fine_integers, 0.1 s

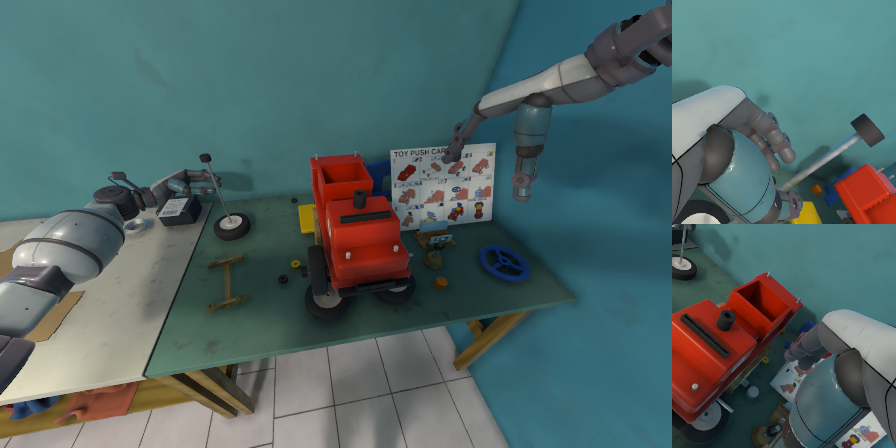R 527 -317 1224, -1 0 -100, 97 26 -1, 119, tips 21 -14 152, 30 130 154, 6 130 155. L 927 304 1006, -8 -98 -19, -100 8 -2, 32, tips 21 -32 153, 34 -84 154, 9 -85 154. Base. Head -9 41. Camera 215 -13 1411, 74 -11 -66, -15 -99 0
52653,-31691,122384,-19083,-24911,68,11900,2129,-1356,15192,2994,12957,15361,574,13025,15452,92674,30378,100635,12797,-14051,10692,3193,2142,-3199,15311,3384,-8412,15431,947,-8452,15426,0,0,0,-1491,7218

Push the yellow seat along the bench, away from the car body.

52656,-31680,122392,-19082,-24912,68,11900,2124,-1353,15192,2996,12954,15362,572,13023,15453,92834,32781,101235,12798,-14051,10695,3187,2140,-3213,15312,3383,-8376,15442,944,-8426,15437,1,-6,1,-1516,7205
